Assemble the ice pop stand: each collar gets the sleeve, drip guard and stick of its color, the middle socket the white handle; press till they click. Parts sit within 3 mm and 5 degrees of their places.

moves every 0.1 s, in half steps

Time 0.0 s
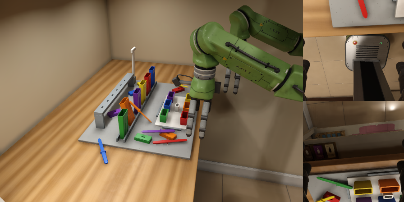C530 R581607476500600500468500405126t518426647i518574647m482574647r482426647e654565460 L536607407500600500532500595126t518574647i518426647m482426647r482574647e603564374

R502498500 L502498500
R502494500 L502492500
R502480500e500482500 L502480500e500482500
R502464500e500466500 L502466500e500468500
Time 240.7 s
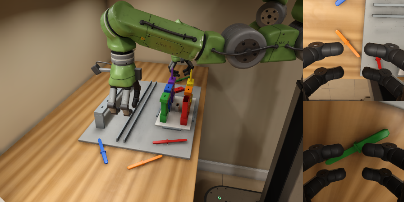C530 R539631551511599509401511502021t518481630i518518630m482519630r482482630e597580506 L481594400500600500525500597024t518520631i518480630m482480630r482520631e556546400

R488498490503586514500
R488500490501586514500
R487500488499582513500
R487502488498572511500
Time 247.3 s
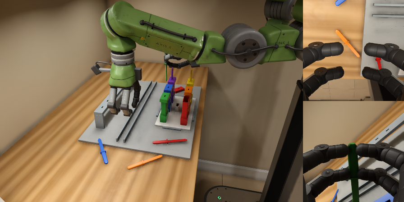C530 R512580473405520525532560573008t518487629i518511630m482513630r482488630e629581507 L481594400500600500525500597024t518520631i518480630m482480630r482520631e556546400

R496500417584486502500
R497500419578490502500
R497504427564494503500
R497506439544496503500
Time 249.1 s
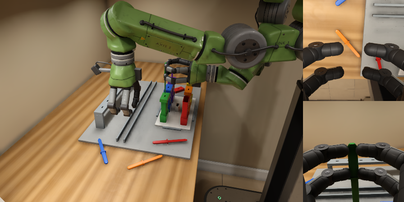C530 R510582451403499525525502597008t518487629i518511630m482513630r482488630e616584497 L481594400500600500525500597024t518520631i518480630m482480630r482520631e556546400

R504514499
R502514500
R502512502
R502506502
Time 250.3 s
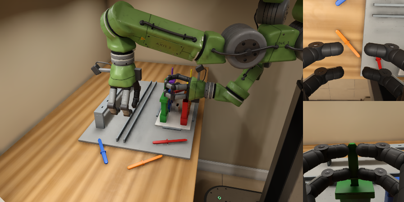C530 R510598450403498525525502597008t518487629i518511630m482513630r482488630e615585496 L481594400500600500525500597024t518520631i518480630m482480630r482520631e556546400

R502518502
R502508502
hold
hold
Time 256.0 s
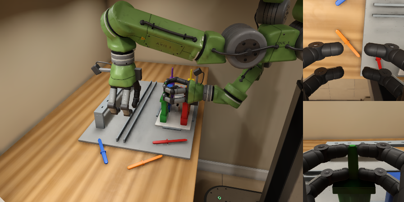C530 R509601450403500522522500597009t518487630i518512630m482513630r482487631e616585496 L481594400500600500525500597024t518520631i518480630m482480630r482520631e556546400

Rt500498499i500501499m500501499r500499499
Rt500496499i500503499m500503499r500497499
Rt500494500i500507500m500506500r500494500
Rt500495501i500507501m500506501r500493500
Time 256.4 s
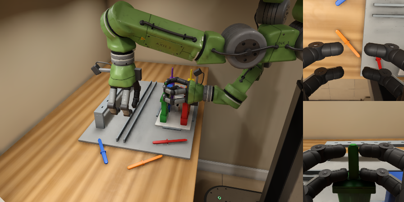C530 R509602450403500522522499597017t518483629i518516629m482516629r482484630e616585496 L481594400500600500525500597024t518520631i518480630m482480630r482520631e556546400

Ri500504501r500496500
Rt500499501r500499500
R512496499
R528492496i500500501
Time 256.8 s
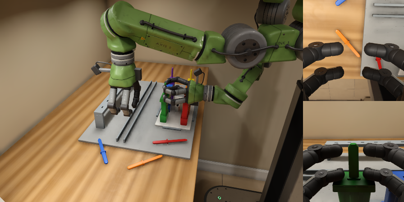C530 R510602450403501522522499597024t518480630i518520630m482520630r482480630e616585497 L481594400500600500525500597024t518520631i518480630m482480630r482520631e556546400

R536472494493500497500
R534446495481502490500
R525434523462506475500
R517432558441510462500
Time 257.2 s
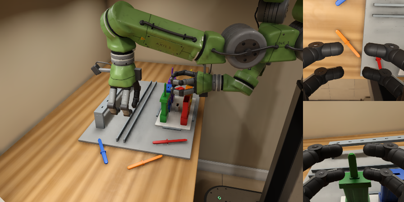C530 R517593451404513523525512596024t518480630i518520631m482520630r482480630e619583502 L481594400500600500525500597024t518520631i518480630m482480630r482520631e556546400

R505448581431516455500
R493474590430524452500
R484490589434530451500
R484494585438536450500
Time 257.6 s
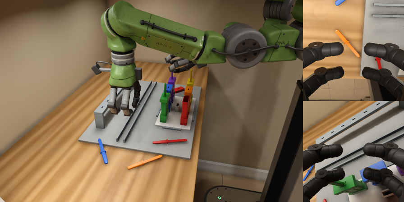C530 R516587470420557519549544575024t518480630i518520631m482520630r482480630e623580501 L481594401500600500525500597024t518520631i518480630m482480630r482520631e556546400

R485494581442542449500
R483494581448548448500
R483496581453552445500
R483496581459556443500
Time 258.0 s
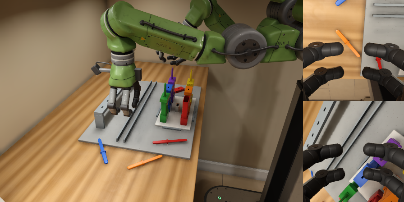C530 R513587487454588511585540533024t518480630i518520631m482520630r482480630e604575493 L481594400500600500525500597024t518520631i518480630m482480630r482520631e556546400

R487498572469552449500
R492504559479544458500
R497506552485540460500
R511522549487550468500
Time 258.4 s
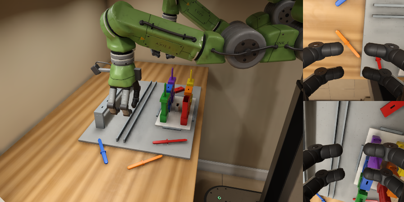C530 R511588501490599503599510495024t518480630i518520631m482520630r482480630e586561496 L480594400500600500525500597024t518520631i518480630m482480630r482520631e557546400

R534554552491566479500e506490517
R551580546496576491500e541524510
R561594536499578496500e560544502 Le496498501
R561592526500572500500
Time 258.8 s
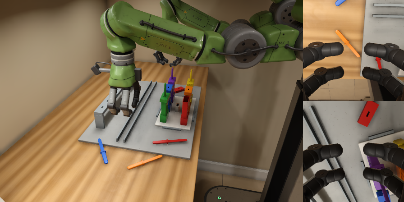C530 R520603511500600499583499444024t518480630i518520631m482520630r482480630e593563499 L481594400500600500525500597024t518520631i518480630m482480630r482520631e557546400

R558586520500562502500
R548574516500546500500
R535558513502528500500
R524536507502516500500
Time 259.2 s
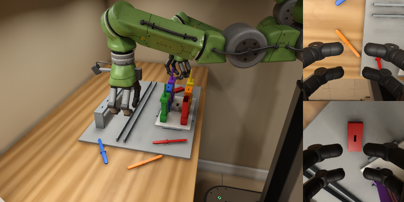C530 R531620515500600500558500419024t518480630i518520631m482520630r482480630e604574498 L481594400500600500525500597024t518520631i518480630m482480630r482520631e556545400

R513514503
hold
hold
hold
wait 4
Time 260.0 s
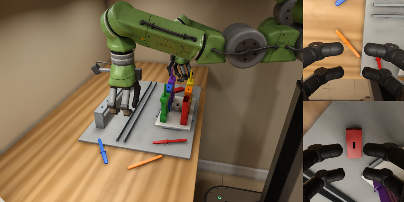C530 R532622515500600500556500417024t518480630i518520631m482520630r482480630e606574497 L481594400500600500525500597024t518520631i518480630m482480630r482520631e556546400

Rt500498503i500502502m500502503r500498503
Rt500487511i500514510m500513511r500487511
Rt500472516i500533517m500532517r500467517
Rt500457513i500542514m500541514r500458514
Rt500462506i500536506m500536506r500463506
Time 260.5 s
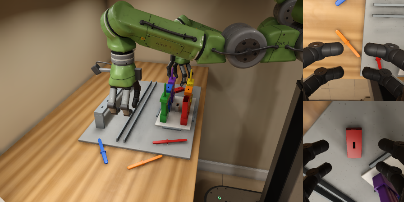C530 R532622515500600500556500417081t519452647i518549648m482549648r482451647e606574497 L481594400500600500525500597024t518520631i518480630m482480630r482520631e556546400

Rt500474500i500525499m500525499r500475499
hold
hold
hold
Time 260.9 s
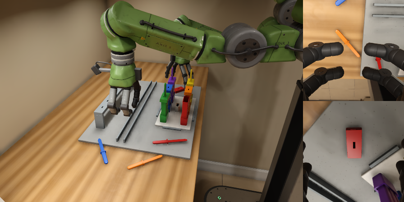C530 R532622515500600500556500417126t519427647i518573647m482573647r482427647e606574497 L481594400500600500525500597024t518520631i518480630m482480630r482520631e556546400

R502518500t500508500i500494500m500495500r500506500e502494500
R502534500t500513500i500488500m500489500r500512500
R502526498i500489500m500489500r500512500
Rt500508499i500490499m500489499r500511499
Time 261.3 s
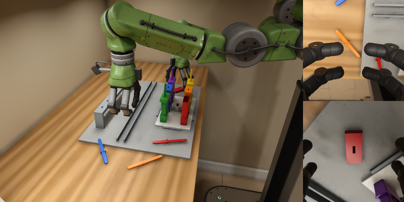C530 R532627515500600500556500417109t519438647i518563647m482563647r482437647e606574497 L481594400500600500525500597024t518520631i518480630m482480630r482520631e557545400

Rt500505500i500489500m500489500r500511500
Rt500505500i500489500m500489500r500511500
R502500502t500505500i500488500m500488500r500512500
Rt500507500i500489500m500489500r500512500
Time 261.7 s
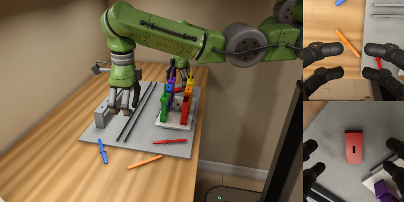C530 R532627515500600500556500417090t519445647i518550647m482550647r482450647e606575497 L481594400500600500525500597024t518520631i518480630m482480630r482520631e557545400

Rt500507500i500489500m500489500r500512500
Rt500508500i500488500m500488500r500512500
Rt500509500i500495500m500490500r500505500
Rt500509500i500495500m500495500r500505500
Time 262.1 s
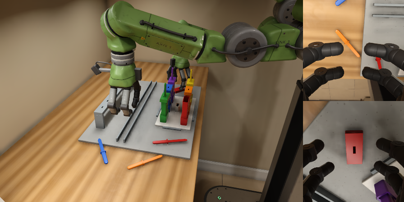C530 R532627515500600500556500417067t519454647i518538647m482537647r482463647e606575497 L481594400500600500525500597024t518520631i518480630m482480630r482520631e557545400

Rt500509500i500496500m500497500
Rt500500499i500497500m500497500
Rt500508498i500485497m500485497r500515497
R502502500t500503500i500497500m500497500r500503500
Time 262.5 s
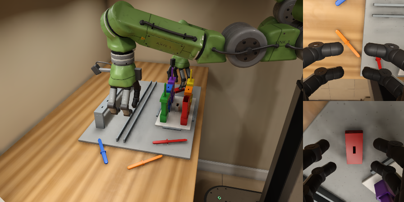C530 R532627515500600500556500417055t519461646i518533646m482531646r482468646e606575497 L481594400500600500525500597024t518520631i518480630m482480630r482520631e557545400

R502514500t500509500i500494500m500495500r500506500
R502526500t500511501i500493501m500494501r500507501
R502528500498502500500t500512500i500489500m500489500r500511500
R502524500t500512500i500489500m500490500r500510500
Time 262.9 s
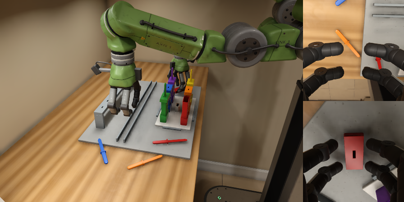C530 R532631515500600499555499417033t519474647i518523647m482523647r482478646e607576497 L481594400500600500525500597024t518520631i518480630m482480630r482520631e557545400

R504512499500500502500i500495500m500495500r500505500
R504504499t500505500i500501500m500501500r500499500
Rt500507497i500489496m500488496r500512496
Rt500515494i500477490m500476490r500524490
